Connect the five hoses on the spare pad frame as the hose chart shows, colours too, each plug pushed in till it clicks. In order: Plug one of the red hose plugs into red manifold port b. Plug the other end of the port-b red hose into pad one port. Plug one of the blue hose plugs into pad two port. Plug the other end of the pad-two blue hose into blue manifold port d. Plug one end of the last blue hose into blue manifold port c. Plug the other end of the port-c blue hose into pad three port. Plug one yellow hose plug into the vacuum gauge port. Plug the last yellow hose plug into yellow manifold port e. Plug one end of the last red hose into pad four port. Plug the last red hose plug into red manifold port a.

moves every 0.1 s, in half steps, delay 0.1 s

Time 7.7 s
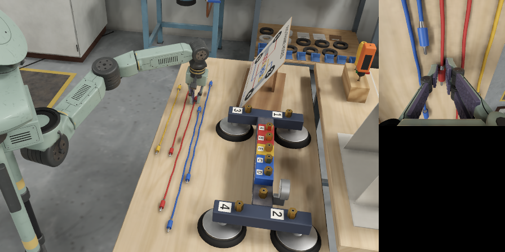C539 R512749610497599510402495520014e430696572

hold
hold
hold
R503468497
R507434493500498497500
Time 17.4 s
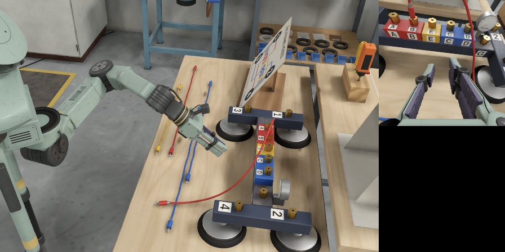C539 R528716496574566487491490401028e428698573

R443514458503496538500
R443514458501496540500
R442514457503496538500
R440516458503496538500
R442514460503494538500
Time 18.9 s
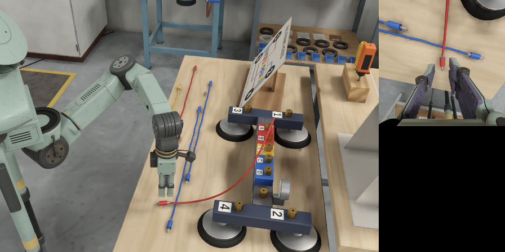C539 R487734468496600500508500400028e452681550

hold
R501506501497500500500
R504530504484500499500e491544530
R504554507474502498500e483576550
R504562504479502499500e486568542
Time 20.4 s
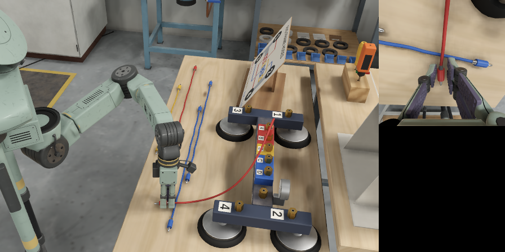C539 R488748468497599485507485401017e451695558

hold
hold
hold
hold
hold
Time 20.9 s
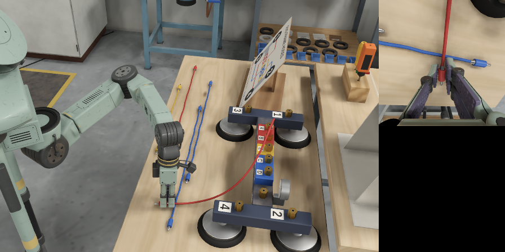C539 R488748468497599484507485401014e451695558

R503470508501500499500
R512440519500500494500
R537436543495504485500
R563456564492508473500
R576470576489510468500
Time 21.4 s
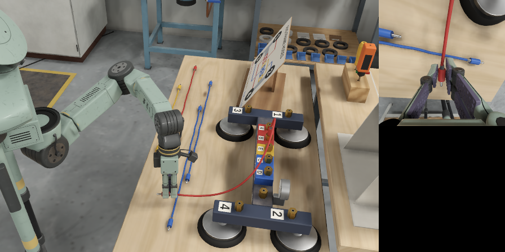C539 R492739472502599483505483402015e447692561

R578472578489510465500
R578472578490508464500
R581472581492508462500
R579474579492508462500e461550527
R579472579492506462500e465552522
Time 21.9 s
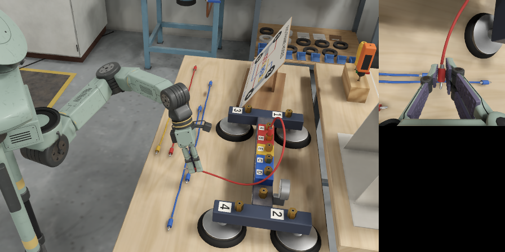C539 R512731493529592472490474404014e434701571

R576472576493506463500e475546515
R576472576494506465500e476546514
R579472579494506462500e483548509
R579472579494506462500
R579470579496504461500
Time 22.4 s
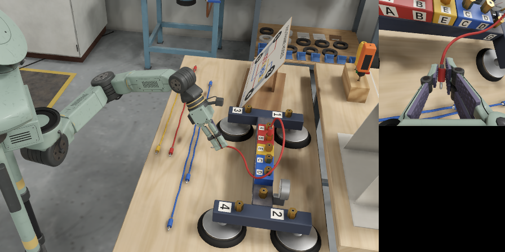C539 R533723513555575464475474407014e427714576

R578470578497502462500
R576472576497502462500
R578472578497502462500
R578472578499502460500
R578470575499500460500
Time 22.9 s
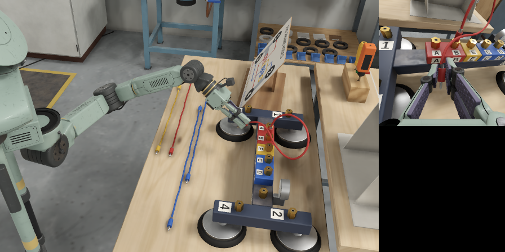C539 R557715537577549458462482409014e431727573

R578470575499500460500
R579470576499498460500
R578470575497496462500
R578474569499496463500
R578490545499498472500
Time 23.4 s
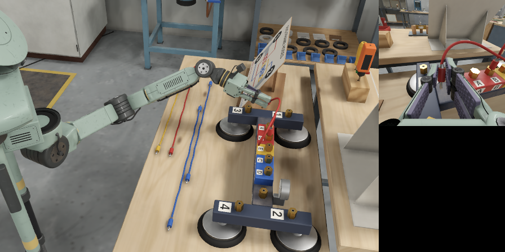C539 R577707557589519458458495409014e444732564

R576508516501498482500
R570520489500496492500
R559524478
R535516480
R512504490
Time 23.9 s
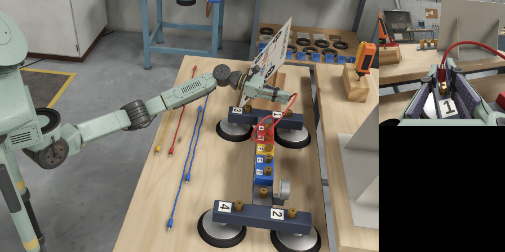C539 R594711560591509459459500409014e456729554

R501498496
hold
hold
hold
hold
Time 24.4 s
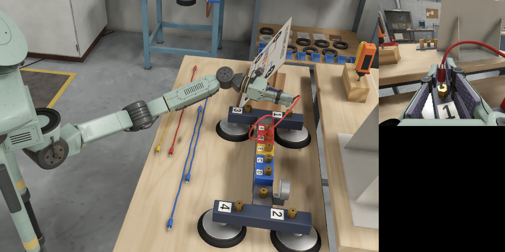C539 R595711558591509459459500409014e457729553

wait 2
R501506496493502490500
R501514493488502483500
R501520496491502486500
R500516500
R500516500
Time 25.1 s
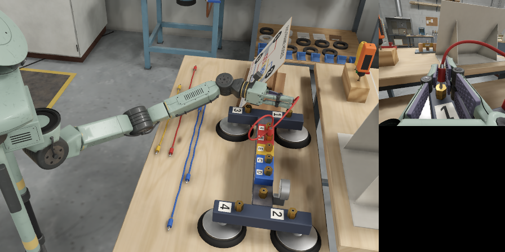C539 R595713557591499458458498409014e458734551

R500518500
R500520500
hold
hold
R501512501
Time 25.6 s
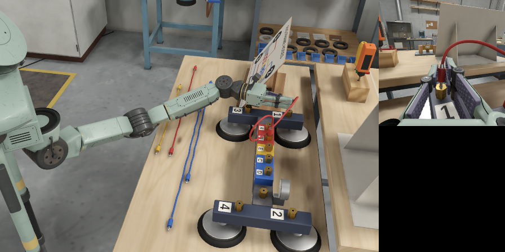C539 R595714557591497458458499409014e458736551

R500506500
R500504500
hold
hold
R500500500
R500496500
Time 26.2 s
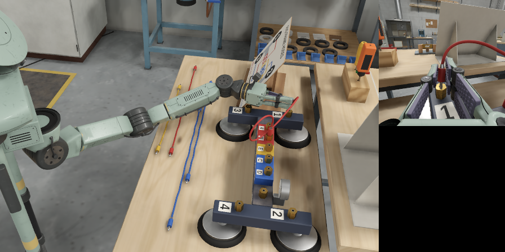C539 R595714557591498458458498409014e458735551

hold
hold
R500498500
hold
R500498500499500499500
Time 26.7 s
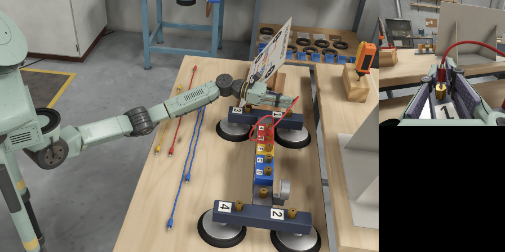C539 R595713557591499458458498409014e458734551

R500500500494498489500
R500502503491498481500
R500510503
R500514500497500494500
R500516497
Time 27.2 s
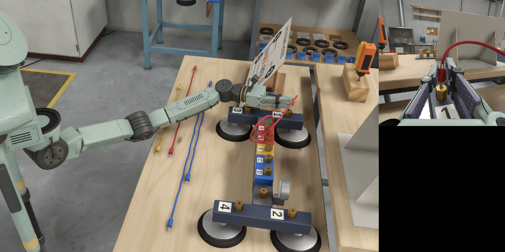C539 R595714558590490459458498409014e458739549

R501522499
R500522500
hold
hold
hold
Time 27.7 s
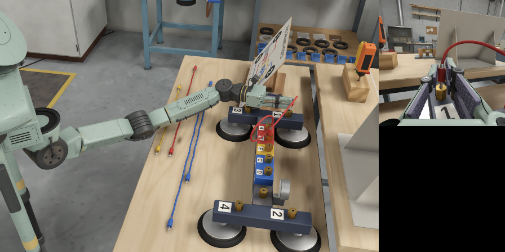C539 R595714558590490458457497410014e458738549

R500512500
R500504500
R501502499
hold
hold
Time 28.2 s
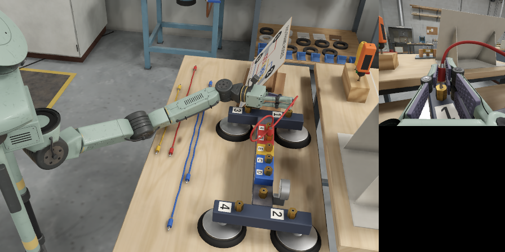C539 R595714558590490458458497409014e458738549

hold
R500498500
R500494500
hold
hold
hold
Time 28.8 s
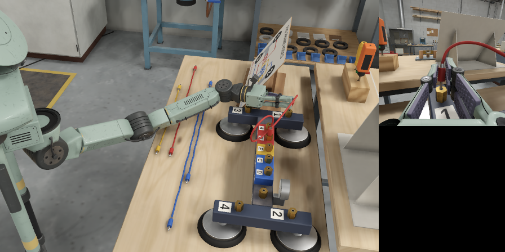C539 R595713558590488459458498409014e458739549

hold
R497504500497500494500
R494508500495500490500
R494514500
R496522502
R497526503
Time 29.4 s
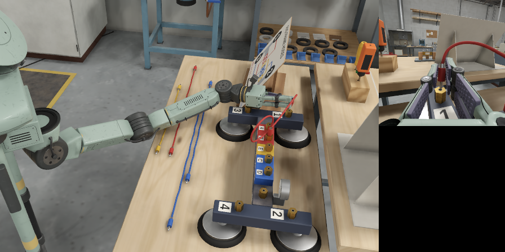C539 R595713557590487458457497410014e458739549

R497530503
R496528502
hold
R496522502495500485500
hold
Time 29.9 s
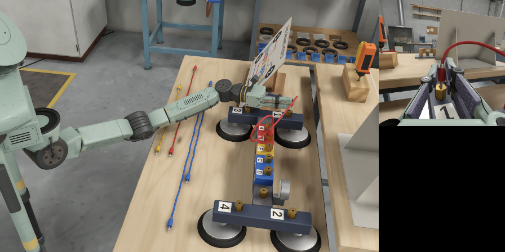C539 R595714557590490458458497409014e458739549

hold
R494514500
R494504500
R494504500
hold
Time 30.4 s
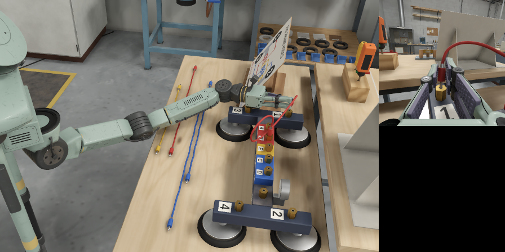C539 R595713558590488459458497409014e458739549

hold
hold
R497506503
R497504503
R497504500
hold
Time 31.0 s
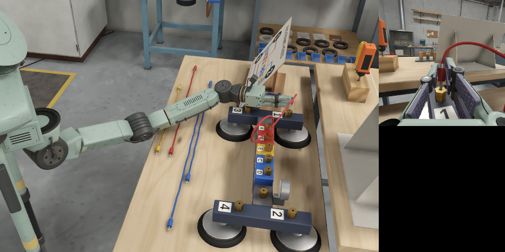C539 R594713558590486459458497409014e458740549

R499506501
hold
hold
R492508506498498487500
R485508510496498480500
R488520510
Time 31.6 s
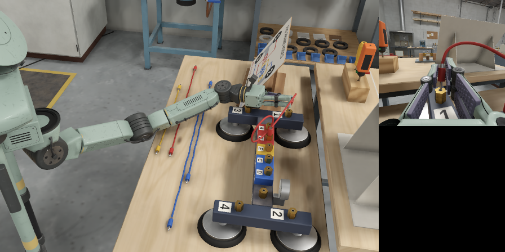C539 R594712558590484459458497409014e458741549

R492532506498500487500
R494538503
R493542502
R493540502
hold
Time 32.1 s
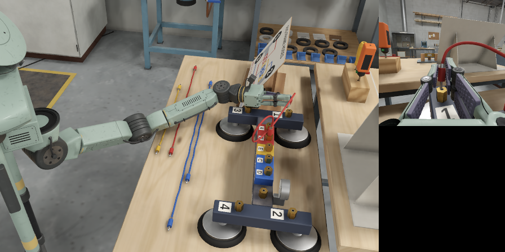C539 R593712559591485460460499408014e457741549

hold
hold
R492522503
R492510503
R492508500
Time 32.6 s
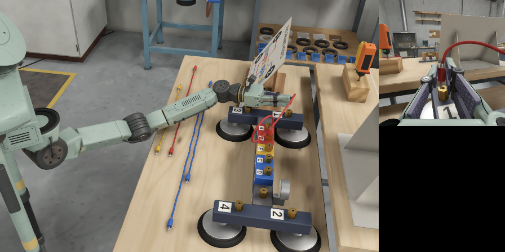C539 R593712559591486461461501408014e456742550

hold
hold
hold
hold
hold
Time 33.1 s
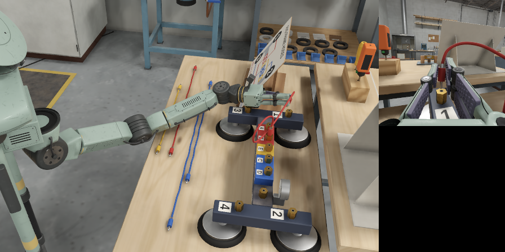C539 R593711559590481460459497409014e457742549

R490490505507504498500
R480464506514506508500
R459442511522506518500
R440440515528506523500
R430450522531508523500
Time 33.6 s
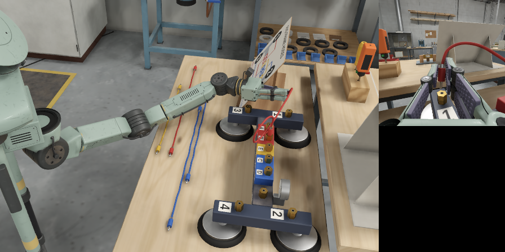C539 R589705560589490456456504410014e454737554

R430456522531510523500
R427454522531510523500
R424456523531512523500
R429466521531514523500
R429472521529514524500
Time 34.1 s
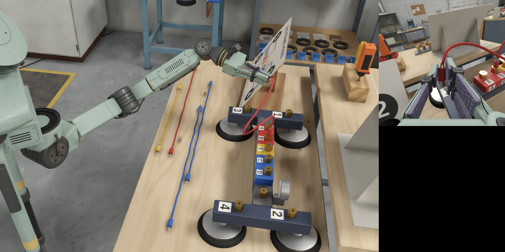C539 R570692566585520451447519417014e443721567

R429482521528514523500
R431496521528516523500
R437516518528516523500
R437528518528518523500
R438540519526518522500
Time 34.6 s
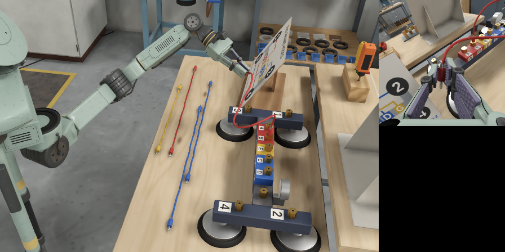C539 R552689571571549450432527431014e437705570

R438548519525520523500
R440556518525520523500
R438560516525522523500
R438564516522522523500
R438566516522522523500
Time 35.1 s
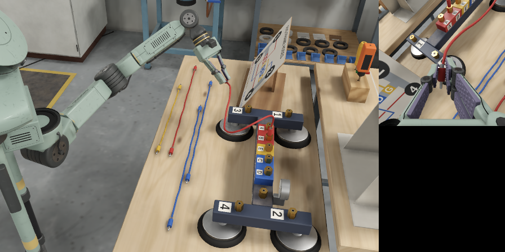C539 R535702576551573453417527451014e433702572

R440570518521522525500
R440574518521524525500
R440578518518524525500e472498509
R440580518518524525500e465480511
R437584518518524525500e465478511
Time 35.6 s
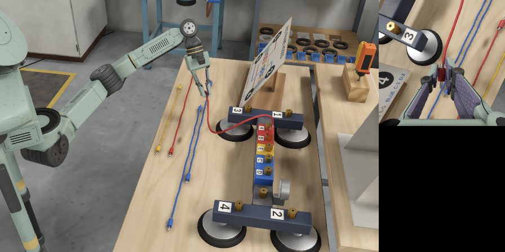C539 R519721581525589461405515474014e427703575

R440586518516524523500e471484508
R455572513511518518500e479494505
R471560508508512512500e487508505
R489544503
R496538502
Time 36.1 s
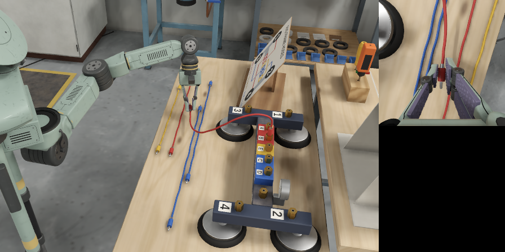C539 R506741585502595470400500492014e420701577

R499534501
R500532500
R500518500
R501516499
hold
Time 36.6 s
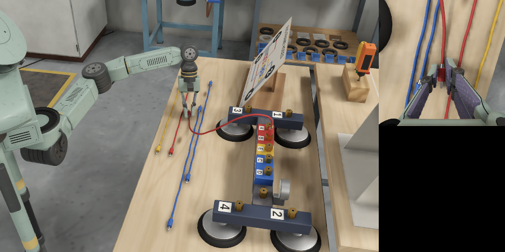C539 R506748585502596471400500493014e419704578

hold
R501502501500500500500
hold
hold
hold
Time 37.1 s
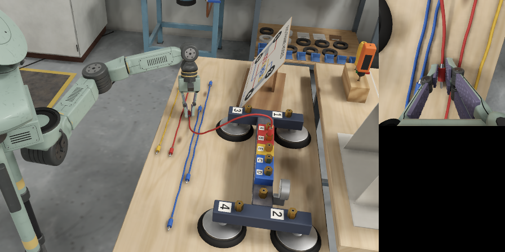C539 R506748585502596471400500493014e419704578

R500500500
hold
hold
hold
hold
R500500500500500500514
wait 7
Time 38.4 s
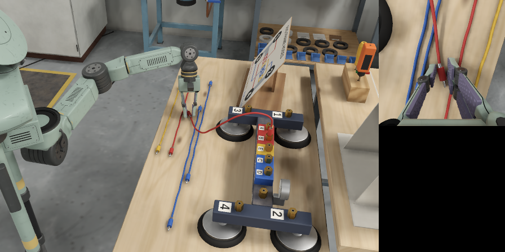C539 R506748585502596471400500493026e419704578

hold
hold
hold
hold
R501462499506496505500
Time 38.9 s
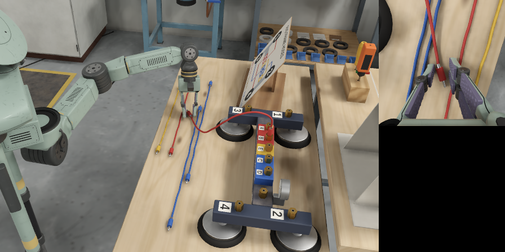C539 R506748585502596471400500493028e419704578

R504426496512492508500
R505412494522486509500
R504432496527480512500
R505466494530478512500
R507502496530478512500
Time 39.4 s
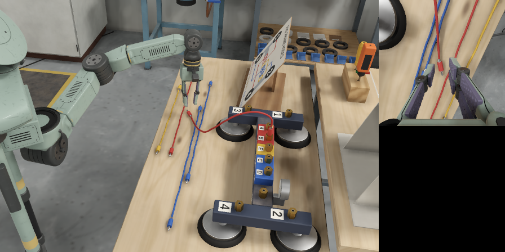C539 R507731584497599487402494481028e422692575

R507540496530478509500
R507560496529480507500
R503546497517488505500
R501516499507496501500
hold
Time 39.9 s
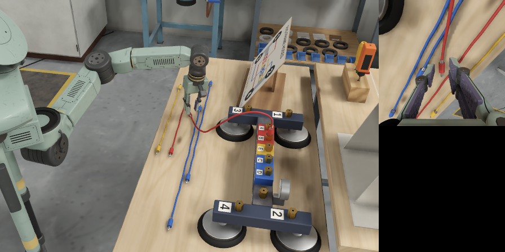C539 R508740583490599508407494464028e424690573

hold
R499518501497500500495
R494534503496500499500
R494538503
R497530500
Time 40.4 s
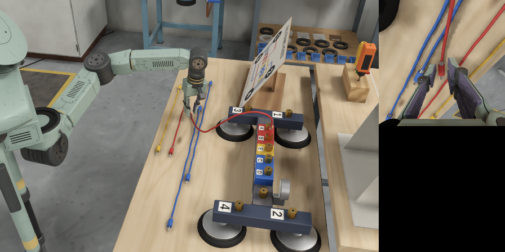C539 R507746584491599507407494464023e423693575

R500520500
R500510500
hold
R500500500
R500500500500500500477
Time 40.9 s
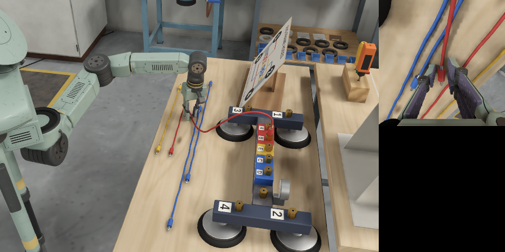C539 R507748583491599507407494464023e423694575

hold
R500500500
hold
hold
hold
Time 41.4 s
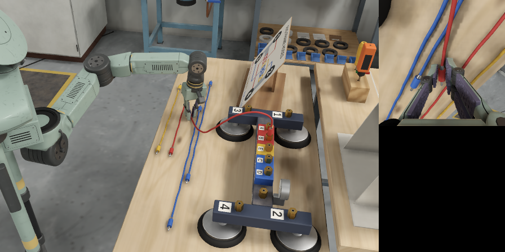C539 R507748583491599507407494464014e423694575

hold
hold
R501466501499500499500
R503432500498498496500
R506410497494494486500
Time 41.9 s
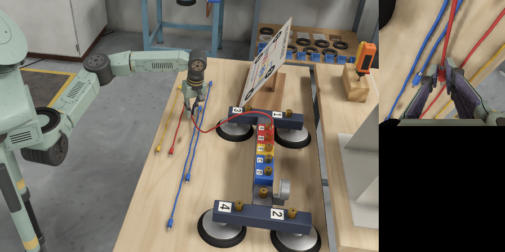C539 R507744584492599506407495464014e423693575

R508410494486488476500
R511412494481486471500
R515414492480486468500
R519422491481484471500
R524428492479484470500
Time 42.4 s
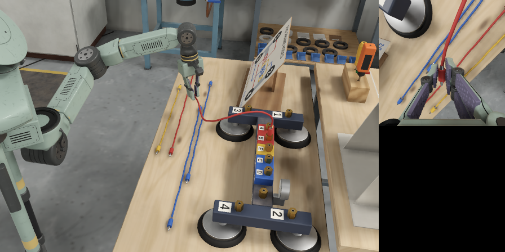C539 R510721582515599493412510454014e416687575

R528436491479486470500
R534440490478486471500
R539448487476486473500
R545454487476486473500
R549460488476488473500
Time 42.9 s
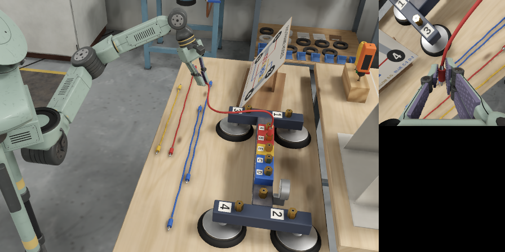C539 R520703579543587476425521438014e414688576

R553466487475488471500
R560476485474488473500
R566482485474490473500
R572486485474490473500
R574492485472490474500
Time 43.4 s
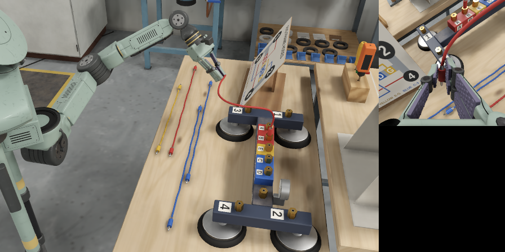C539 R535697575563569464435521427014e417694577

R580498482472490474500
R583504481472492474500
R586508481471492473500
R593514480469492474500
R598522479471494476500
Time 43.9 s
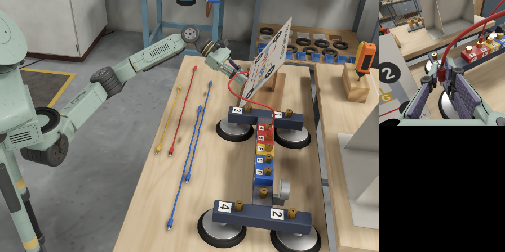C539 R557697570579541454445513417014e428707575

R601524479471494476500
R603528478471494476500
R602532475472494477500
R590534474482496484500
R571532473491498492500
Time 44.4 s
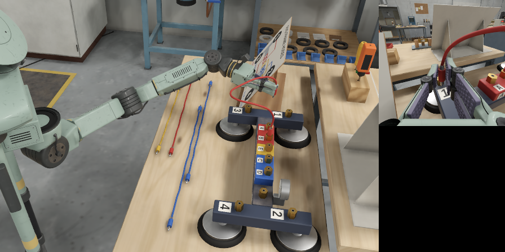C539 R583704564586512450450501414014e447720563

R558530472496498496500
R553528473
R533518482
R512506492
hold
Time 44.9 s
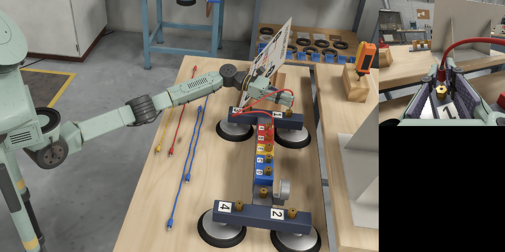C539 R596711558587508451451500413014e462719550

hold
hold
hold
hold
R500508500
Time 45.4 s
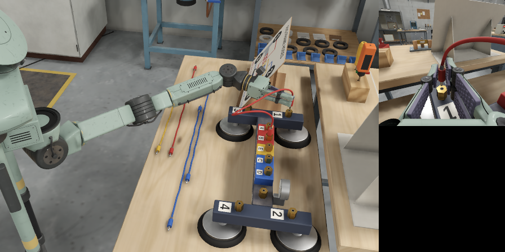C539 R595711558587508451451500413014e462719550

R499514499497500500500
R497518500
R499516501499500499500
R500516500
R501516499
